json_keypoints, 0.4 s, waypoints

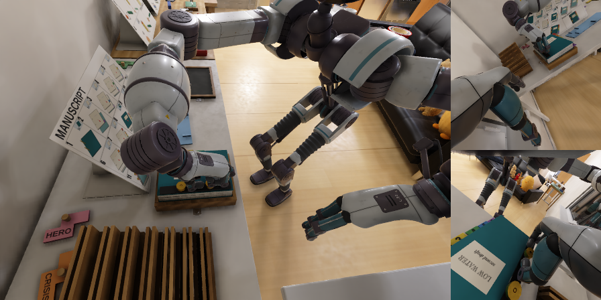R 668 217 81, -3 2 -100, -97 25 3, 18, tips 24 31 133, 25 85 135, 9 55 86. L 475 479 157, 0 0 -100, -92 39 0, 119, tips 22 14 152, 30 -130 154, 6 -130 154. Base. Camera 820 481 614, -37 -52 -77, -86 50 8
{"right": {"points": [671.4, 214.3, 200.8, 686.3, 211.8, 80.2, 649.6, 221.3, 81.5], "thumb": [24.1, 31.4, 133.0], "index": [25.4, 84.7, 135.0], "middle": [8.9, 54.8, 85.6]}, "left": {"points": [475.2, 478.7, 276.9, 411.3, 506.0, 156.9, 539.4, 452.0, 157.0], "thumb": [21.5, 13.6, 151.9], "index": [29.9, -129.6, 153.6], "middle": [5.8, -130.1, 154.5]}, "base": [0.0, 0.0, 0.000]}

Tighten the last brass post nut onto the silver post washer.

{"right": {"points": [667.3, 218.9, 202.1, 680.2, 226.1, 81.5, 650.2, 204.7, 82.7], "thumb": [24.4, 32.2, 132.9], "index": [25.2, 85.0, 134.5], "middle": [8.9, 54.7, 92.3]}, "left": {"points": [474.3, 478.8, 277.1, 410.7, 505.9, 156.9, 538.8, 452.0, 157.3]}, "base": [-0.1, 0.2, 0.000]}
